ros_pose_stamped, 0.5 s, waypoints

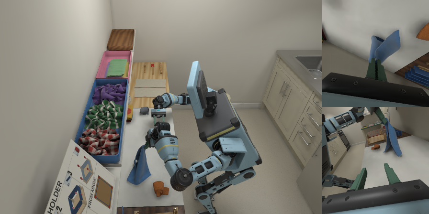R 450 -163 162, 0 95 -32, 100 -1 -2, 50. L 544 119 234, 47 -13 -88, -12 97 -21, 3. Base. Camera 520 1128 1348, -5 -78 -62, -100 5 2
right_pose: {position: {x: 0.4501, y: -0.1634, z: 0.1618}, orientation: {x: -0.581, y: -0.567, z: -0.410, w: 0.416}}
right_gripper: {position: 0.0497}
left_pose: {position: {x: 0.5440, y: 0.1194, z: 0.2337}, orientation: {x: -0.082, y: 0.965, z: -0.086, w: 0.234}}
left_gripper: {position: 0.0035}
base: {forward: 0.0000, left: 0.0000, turn_left: 0.000}

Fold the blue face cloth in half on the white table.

right_pose: {position: {x: 0.4474, y: -0.1578, z: 0.1609}, orientation: {x: -0.578, y: -0.566, z: -0.415, w: 0.417}}
left_pose: {position: {x: 0.5124, y: 0.0926, z: 0.2876}, orientation: {x: -0.098, y: 0.971, z: -0.133, w: 0.173}}
left_gripper: {position: 0.0046}
base: {forward: -0.0001, left: 0.0003, turn_left: 0.000}
